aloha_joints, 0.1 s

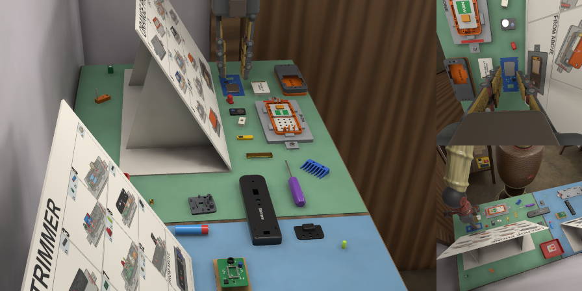R joints 56 38 25 74 0 43 -132, 400 -556 853, -1 1 -100, 97 -24 -1, 33. Torso joints 243. Base. Camera 839 571 1418, -29 -80 -53, -94 33 2
[0.985, 0.667, 0.441, 1.297, 0.002, 0.743, -2.312, 0.25, 0.243, 0.000, 0.000, 0.000]

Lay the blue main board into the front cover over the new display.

[0.986, 0.668, 0.448, 1.300, 0.000, 0.721, -2.325, 0.25, 0.243, 0.000, 0.000, 0.000]
